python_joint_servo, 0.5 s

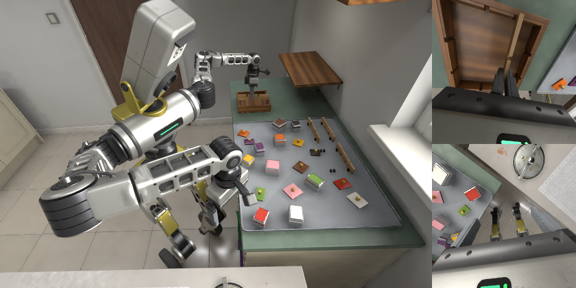R joints 118 22 -105 100 -65 82 -107, 401 -45 208, 0 0 -100, 0 -100 0, 110. L joints 86 139 -99 79 103 -86 -21, -25 656 72, 7 -16 -98, 65 -74 17, 5. Torso joints 413. Base. Camera 636 -287 753, -54 50 -67, 73 67 -8
right.servo_j([2.063, 0.379, -1.829, 1.750, -1.130, 1.437, -1.860])
right.gripper.move(0.110)
left.servo_j([1.500, 2.425, -1.722, 1.379, 1.804, -1.497, -0.362])
left.gripper.move(0.005)
torso.move(0.413)
base.move(0.000, 0.000, 0.000)

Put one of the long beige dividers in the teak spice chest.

left.servo_j([1.511, 2.417, -1.736, 1.364, 1.803, -1.486, -0.351])
left.gripper.move(0.000)
